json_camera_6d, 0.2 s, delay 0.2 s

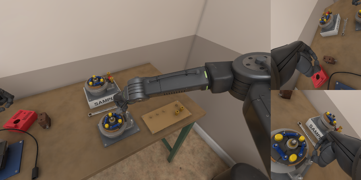R -65 86 568, 0 73 69, -67 -51 54, 0, tips 15 32 91, 16 47 92, 5 37 62, -8 34 55, -18 33 50. L -443 66 430, 0 73 68, -28 66 -70, 0, tips 14 -32 90, 15 -47 91, 5 -36 62, -8 -34 56, -18 -33 50. Base. Camera 539, 0 -73 -68
{"right": {"position": [-0.065, 0.086, 0.568], "rotation": [-0.742, 0.460, -0.488, -0.671, -0.507, 0.541], "gripper": 0.000, "thumb": [0.015, 0.032, 0.091], "index": [0.016, 0.047, 0.092], "middle": [0.005, 0.037, 0.062], "ring": [-0.008, 0.034, 0.055], "little": [-0.018, 0.033, 0.050]}, "left": {"position": [-0.443, 0.066, 0.430], "rotation": [0.960, 0.190, -0.204, -0.279, 0.657, -0.701], "gripper": 0.000, "thumb": [0.014, -0.032, 0.090], "index": [0.015, -0.047, 0.091], "middle": [0.005, -0.036, 0.062], "ring": [-0.008, -0.034, 0.056], "little": [-0.018, -0.033, 0.050]}, "base": [0.000, 0.000, 0.000]}

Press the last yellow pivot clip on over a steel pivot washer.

{"right": {"position": [-0.063, 0.088, 0.571], "rotation": [-0.742, 0.460, -0.488, -0.671, -0.508, 0.541], "gripper": 0.000, "thumb": [0.014, 0.032, 0.091], "index": [0.016, 0.047, 0.092], "middle": [0.005, 0.037, 0.062], "ring": [-0.008, 0.034, 0.055], "little": [-0.018, 0.033, 0.050]}, "left": {"position": [-0.442, 0.065, 0.430], "rotation": [0.960, 0.190, -0.204, -0.279, 0.656, -0.701], "gripper": 0.000, "thumb": [0.014, -0.032, 0.091], "index": [0.015, -0.047, 0.091], "middle": [0.005, -0.036, 0.063], "ring": [-0.008, -0.034, 0.056], "little": [-0.018, -0.033, 0.050]}, "base": [0.000, 0.000, 0.000]}
